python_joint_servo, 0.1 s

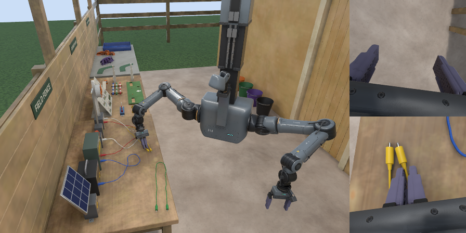R joints 79 132 -96 118 -59 31 -152, 187 -533 18, 35 43 -83, 79 -62 0, 9. L joints -28 111 15 124 -60 4 -24, 395 402 23, 14 -6 -99, 37 -92 11, 94. Torso joints 326. Base. Camera 1463 249 1127, -80 -34 -50, -39 92 0
right.servo_j([1.380, 2.303, -1.672, 2.055, -1.032, 0.532, -2.658])
right.gripper.move(0.009)
left.servo_j([-0.493, 1.932, 0.269, 2.156, -1.043, 0.073, -0.421])
left.gripper.move(0.094)
torso.move(0.326)
base.move(0.000, 0.000, 0.000)

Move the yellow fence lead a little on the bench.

right.servo_j([1.380, 2.304, -1.671, 2.056, -1.033, 0.532, -2.657])
right.gripper.move(0.000)
